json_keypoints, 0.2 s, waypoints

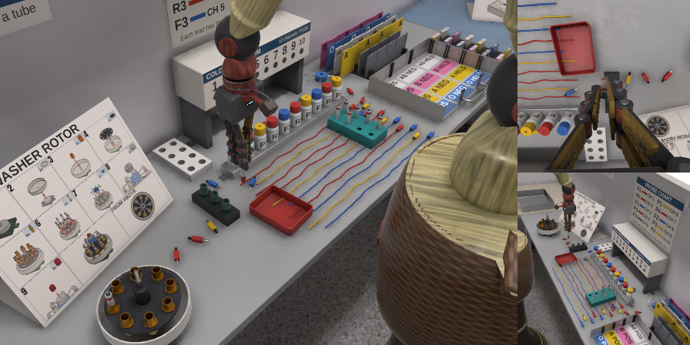R 520 -21 206, 0 -2 -100, 35 94 -2, 9. Base. Camera 175 729 871, 29 -70 -65, -93 -38 0
{"arm": {"points": [521.0, -18.5, 325.5, 515.4, -33.9, 205.8, 525.4, -7.2, 205.3]}, "base": [0.0, 0.0, 0.000]}

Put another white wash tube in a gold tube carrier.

{"arm": {"points": [546.1, 43.6, 326.8, 542.4, 33.8, 206.9, 549.4, 52.5, 206.8]}, "base": [0.1, -0.3, 0.000]}
